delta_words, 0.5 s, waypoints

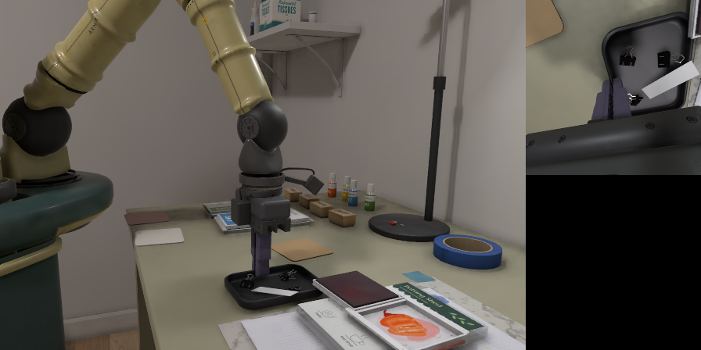R -1 266 634, -1 100 0, 40 1 -91, 4. Camera 285, 0 18 98, 100 -1 0

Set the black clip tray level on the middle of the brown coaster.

R left 4 up 20 away 48 tipaway 0 close 4
